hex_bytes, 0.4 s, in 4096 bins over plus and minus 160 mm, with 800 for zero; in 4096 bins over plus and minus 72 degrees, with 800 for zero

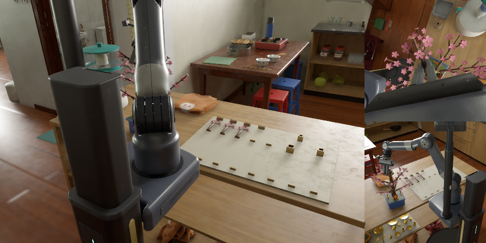R -236 325 1281, -43 90 -3, -5 1 100, 10. Base. Camera 1449, -1 44 90, 100 3 0

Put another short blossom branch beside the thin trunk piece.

7A080282C800800800FF0800800800
